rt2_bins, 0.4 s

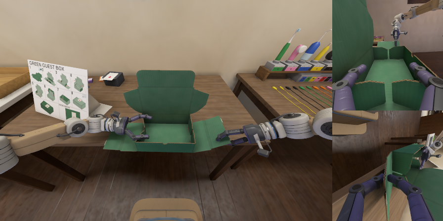R 366 -231 63, 13 80 -59, 9 58 81, 0, tips 0 -11 146, 0 6 146. L 426 84 80, -1 -100 -5, -100 1 0, 91, tips 0 54 146, 0 -53 147. Base. Head 0 44. Camera 112 -2 485, 72 0 -70, 0 -100 0

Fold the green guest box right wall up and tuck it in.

0 129 164 159 57 138 139 255 128 130 127 128 124 127 128 128 128 128 128 128 69 128 127 127 128 128 128 128 128 128 128 128
